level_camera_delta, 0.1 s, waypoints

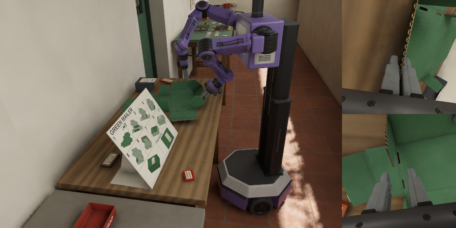R 49 644 1691, 10 100 0, -1 0 -100, 30. L 135 744 1542, -73 68 1, -68 -73 1, 8. Base. Camera 781, -4 48 88, 100 8 0

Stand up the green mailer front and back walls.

R411504493500500514500 L488491500499499466492
